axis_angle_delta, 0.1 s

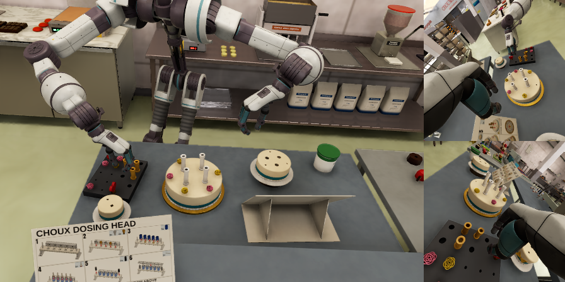R 647 82 131, -1 0 -100, -4 100 0, 30, tips 22 33 153, 30 83 154, 6 83 154. L 492 562 375, 0 0 -100, -71 71 0, 28, tips 21 -34 153, 30 -82 155, 6 -82 155. Base. Camera 1443 704 1021, -76 -23 -61, -35 93 8

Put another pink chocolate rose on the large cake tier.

right position: 2.8 -3.5 -0.7; rotation: 0.00 0.00 -1.00 9.5; gripper: 3.0; thumb: 0.0 0.0 0.0; index: 0.0 0.0 0.0; middle: 0.0 0.0 0.0
left position: 0.0 0.0 -0.1; rotation: 0.55 0.83 -0.03 0.1; gripper: 2.8; thumb: 0.0 0.1 0.0; middle: 0.0 0.0 -0.1
